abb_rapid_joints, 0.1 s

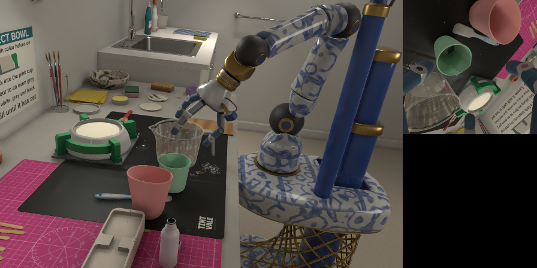R joints 10 -19 53 122 -7 44 46, 360 251 194, 53 5 -85, 85 5 53, 110, tips 0 -63 146, 54 32 147, -54 31 146. Torso joints 378. Base. Camera 294 1059 549, 3 -91 -41, -99 -8 10
MoveAbsJ [10.0,-18.6,53.3,122.1,-7.3,44.4,45.9], vmax, fine, tool0;
g_MoveTo 109.7;
Set_thumb [0.0,-63.0,146.4];
Set_index [54.5,31.5,146.6];
Set_middle [-54.3,31.2,146.5];
Set_torso [378.2];
Set_base [0.0,0.0,0.0];

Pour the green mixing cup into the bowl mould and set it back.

MoveAbsJ [9.1,-24.6,52.6,124.0,-8.4,40.3,46.8], vmax, fine, tool0;
g_MoveTo 110.3;
Set_thumb [0.0,-63.2,146.3];
Set_index [54.8,31.8,146.6];
Set_middle [-54.7,31.3,146.4];
Set_base [0.0,-0.1,0.0];
